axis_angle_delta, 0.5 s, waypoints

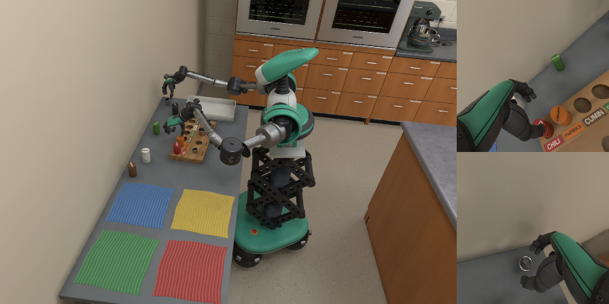R 735 -360 81, 12 12 -99, 70 -71 0, 54, tips 15 12 124, 24 81 125, 7 81 125, -10 40 66, -22 39 60. L 580 123 136, 1 -4 -100, -99 17 -2, 55, tips 15 -12 124, 24 -82 125, 6 -82 125, -10 -40 66, -22 -40 60. Base. Camera 235 1560 1190, 3 -78 -62, -99 -9 7

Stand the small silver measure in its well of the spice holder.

right position: 0.0 0.0 0.0; rotation: 0.59 -0.45 0.67 0.2; gripper: 5.4; thumb: 0.0 0.0 0.0; index: 0.0 0.0 0.0; middle: 0.0 -0.1 0.0; ring: 0.0 0.0 0.0
left position: 4.5 8.7 0.0; rotation: -0.17 -0.06 0.98 34.5; gripper: 5.6; thumb: 0.0 0.0 0.0; index: 0.0 0.0 0.0; middle: 0.0 0.0 0.0; little: 0.1 0.0 -0.1
base: 0.0 0.0 0.0
